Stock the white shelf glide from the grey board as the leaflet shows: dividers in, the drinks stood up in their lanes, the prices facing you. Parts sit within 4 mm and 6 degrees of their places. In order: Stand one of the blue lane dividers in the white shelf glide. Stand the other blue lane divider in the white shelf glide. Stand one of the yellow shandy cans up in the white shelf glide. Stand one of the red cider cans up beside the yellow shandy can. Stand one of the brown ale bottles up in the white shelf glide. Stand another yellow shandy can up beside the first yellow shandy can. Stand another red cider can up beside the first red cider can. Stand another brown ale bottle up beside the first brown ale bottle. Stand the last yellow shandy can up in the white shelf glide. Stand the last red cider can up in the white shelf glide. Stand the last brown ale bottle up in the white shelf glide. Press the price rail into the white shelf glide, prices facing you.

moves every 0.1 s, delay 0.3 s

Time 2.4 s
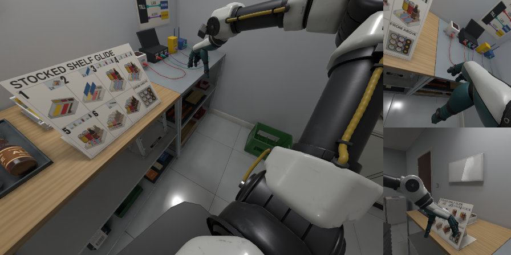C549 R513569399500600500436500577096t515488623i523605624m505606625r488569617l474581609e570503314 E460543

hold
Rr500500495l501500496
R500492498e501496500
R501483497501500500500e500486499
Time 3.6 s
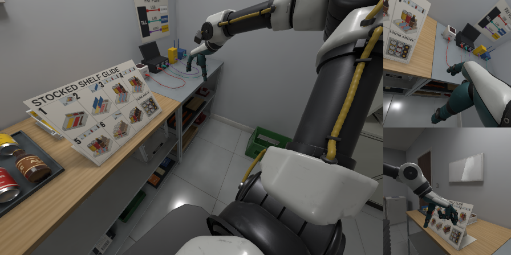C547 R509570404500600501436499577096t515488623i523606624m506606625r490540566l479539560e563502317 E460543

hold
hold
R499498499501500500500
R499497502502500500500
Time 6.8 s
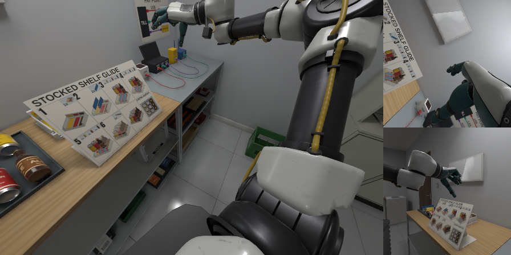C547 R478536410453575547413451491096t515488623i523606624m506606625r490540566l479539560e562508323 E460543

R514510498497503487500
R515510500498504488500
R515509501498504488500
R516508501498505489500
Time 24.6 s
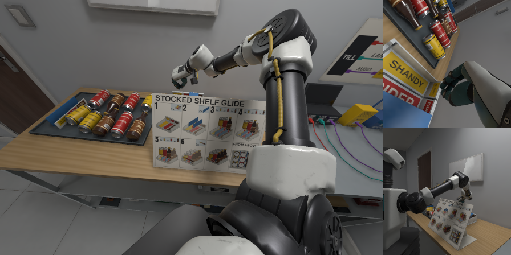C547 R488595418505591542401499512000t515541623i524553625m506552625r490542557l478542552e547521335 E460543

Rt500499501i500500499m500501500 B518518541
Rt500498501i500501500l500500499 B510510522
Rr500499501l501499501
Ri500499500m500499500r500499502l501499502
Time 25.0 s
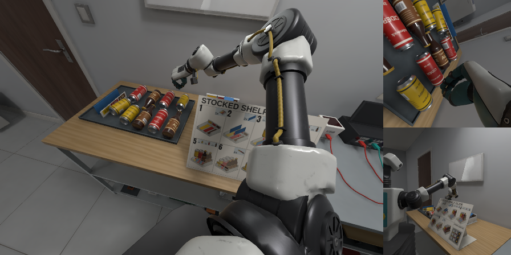C547 R490596418506591542401501512000t515544622i523552625m506551624r490542558l479541553e552521334 E460543

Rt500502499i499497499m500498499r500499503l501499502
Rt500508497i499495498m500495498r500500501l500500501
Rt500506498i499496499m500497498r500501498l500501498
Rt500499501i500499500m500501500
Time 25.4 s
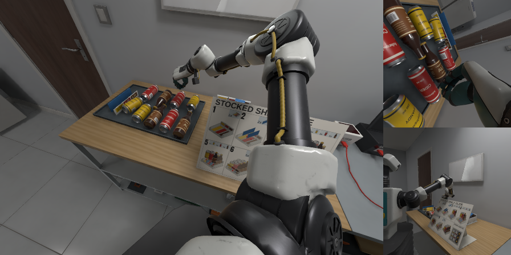C547 R491596418505591542401500513000t515543623i524554625m506552625r490542558l479540553e552521334 E460543

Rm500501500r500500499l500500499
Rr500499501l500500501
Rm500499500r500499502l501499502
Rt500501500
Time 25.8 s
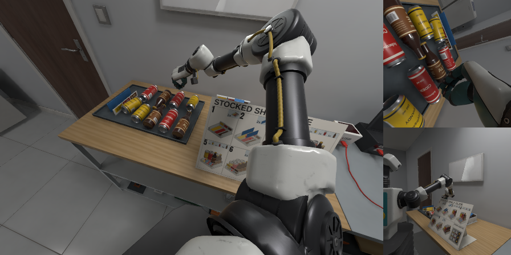C547 R489596418506591542401501512000t515543623i523552625m506552624r490542558l478541552e550521335 E460543

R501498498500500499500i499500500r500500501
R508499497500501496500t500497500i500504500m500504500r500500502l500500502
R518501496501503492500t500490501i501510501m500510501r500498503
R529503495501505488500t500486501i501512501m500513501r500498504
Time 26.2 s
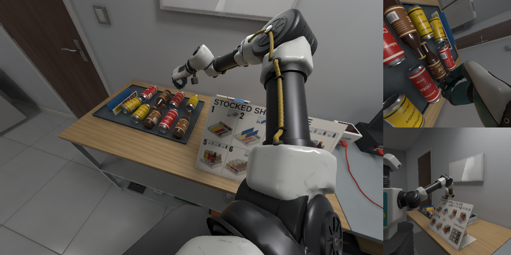C547 R489596418505591542401500512000t515542624i524552625m506552625r490541559l479540554e550521335 E460543

R537505495501506485500i500510500l500500502
R541505495500507483500t500493500m500505500r500500502
R542506494500507482500t500497500r500500502l500500502
R542506494501507482500l500500502
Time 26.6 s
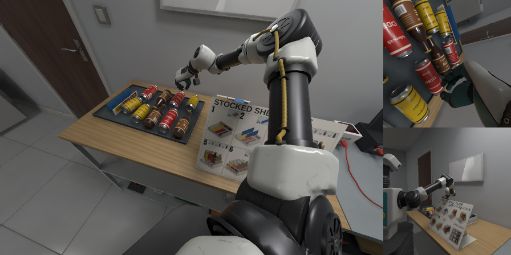C547 R497597417516589542402510516012t515534624i524561626m506561625r490540563l479540556e553521334 E460543

R542507494501507482500r500501501
R542507494500507481500
R542507494500507481500l501499501
R541507494500507482500
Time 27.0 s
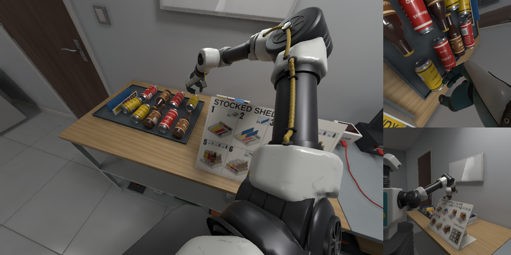C547 R517601415544580540410536527024t515527624i524567625m506566625r490539566l478540558e558520332 E460543

R542507493501507482500
R542507493501507481500
R542507494500507481500
R540508495500507482500
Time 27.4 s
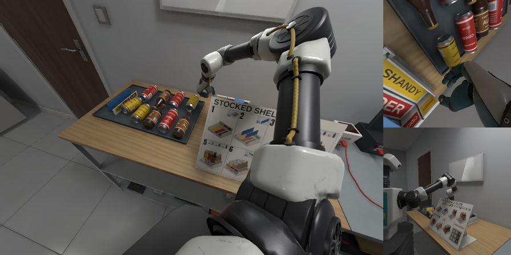C547 R534604414564568535423555534024t515527624i524567625m506566625r490540566l479539560e558520332 E460543

R539508494500506483500
R531505495500505487500
R521503495500504491500
R510501496500502495500
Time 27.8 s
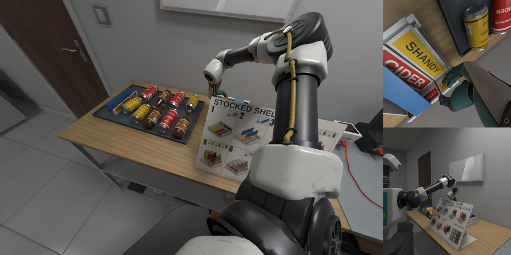C547 R554607412584546528446573542024t515527624i524567625m506566625r490540566l479539560e558523333 E460543

R503499497
hold
hold
R500499498
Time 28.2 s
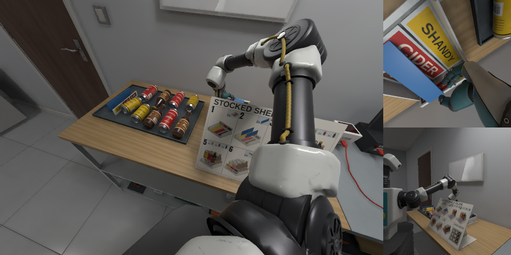C547 R562609411590537524456578544024t515527624i524567625m506566625r490540566l479539560e558524334 E460543

R502504498
R504510497
R505513497501499501500
R505512497
R505508496500500499500
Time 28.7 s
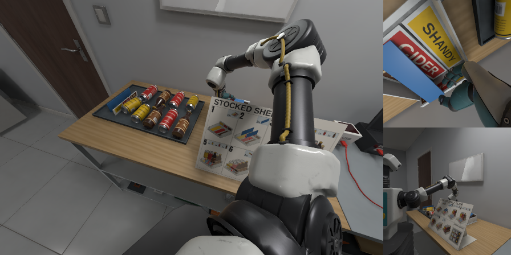C547 R563609411590537524456579544024t515527624i524567625m506566625r490540566l479539560e558525334 E460543

R504504496499501497500
R503501497499502496500
R502500498499502496500
R502499498499501496500
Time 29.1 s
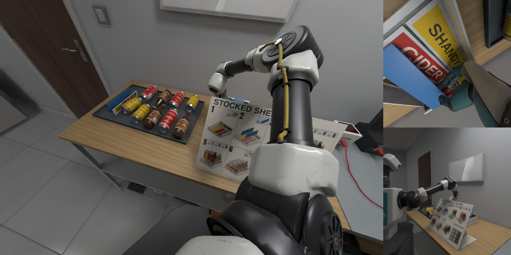C547 R565615410590537525456578544024t515527624i524567625m506566625r490540566l479539560e558527335 E460543

R503499498499501497500
R503499498499501497500
R502499498499501497500
R501499497499501496500
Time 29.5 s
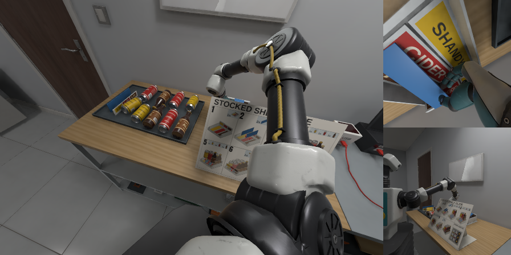C547 R566616409592532522462581543024t515527624i524567625m506566625r490540566l479539560e555528336 E460543

R501498498499501497500
R501498498499501497500
R501498498499501497500
R501498498499501497500
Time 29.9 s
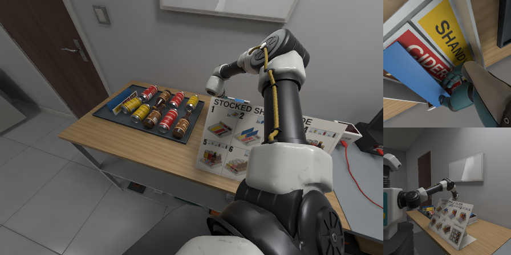C547 R567616409594528520466584543024t515527624i524567625m506566625r490540566l479539560e553529337 E460543

R501498498499501497500
R501499498499501497500
R501499498499501497500
R502498498499501497500
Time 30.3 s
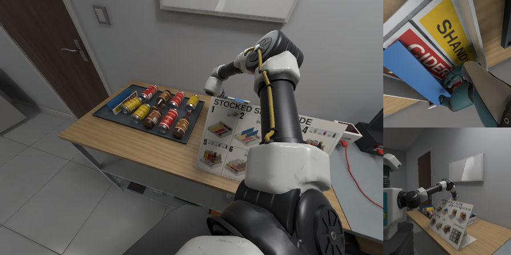C547 R568616409595524518470586542024t515527624i524567625m506566625r490540566l479539560e550530338 E460543

R502498498499501498500
R501498498499501498500
R501498498499501497500
R501498498500501497500
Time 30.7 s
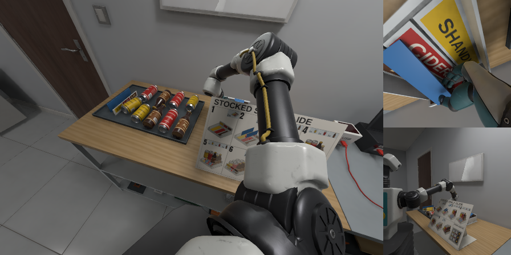C547 R568616409597520516475588541024t515527624i524567625m506566625r490540566l479539560e548531339 E460543

R501499498500501497500
R501499498499501497500
R501499498499501497500
R501498498499501497500
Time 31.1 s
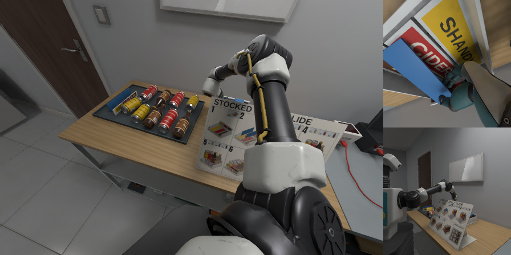C547 R569616409597517515479589540024t515527624i524567625m506566625r490540566l479539560e546532340 E460543

R501498498499501498500
R501498498
hold
hold
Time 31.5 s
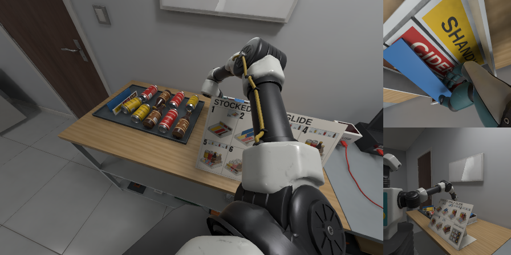C547 R569616408598512513484591539024t515527624i524567625m506566625r490540566l479539560e543534341 E460543

Rt500505500i500496500m500495500
R500498498
Rt500505500i500496500m500495500
Rt500505500i500496500m500495500
Rt500505500i500496500m500495500
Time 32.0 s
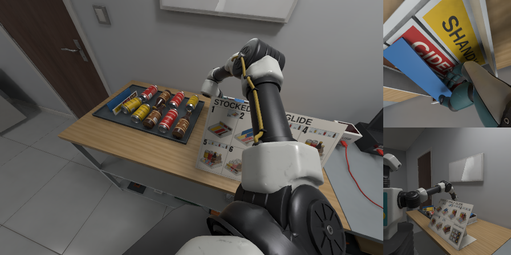C547 R570616408598512513484591538022t515528624i524566625m506565625r490540566l479539560e543534341 E460543

Rt500505500i500496500m500494500
Rt500505500i500495500m500494500
Rt500505500i500495500m500494500
Rt500500499i500495500m500500499
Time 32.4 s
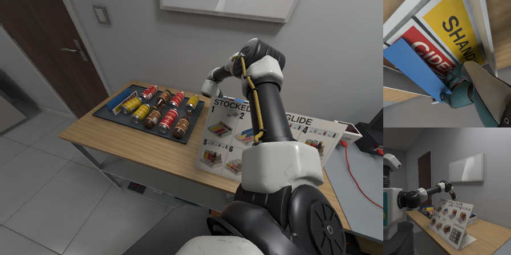C547 R570616408598512513484591538009t515535625i524560625m506558626r490540566l479539560e544534341 E460543

Rt500500499i500495500
Rt500506498i500499499m500495498
Rt501511498i499498499m500492498r500500499l500500499
Rt501516496i499496498m499491497r500500497l500500497
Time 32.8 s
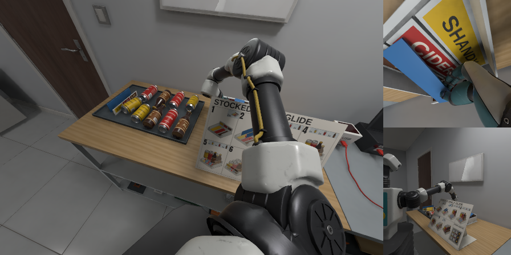C547 R570616408598512513484591538002t515537625i524554625m507555627r490540566l479539560e544534341 E460543

Rt501516495i499495498m499491496
Rr500500497l501500497
Rr500500497
Rl501501498
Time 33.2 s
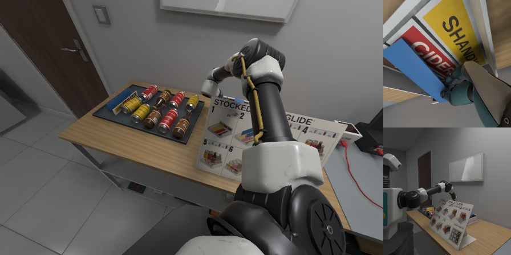C547 R570616408598512513484591538000t515539625i524553625m507554627r490540565l479539558e544534341 E460543

Rr500500497l500500498
hold
Rt502514495r500500497l500500498
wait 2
R500492498t502515495m498490495r499501499l500501499
R500487498
R500484498i498494498l500501499
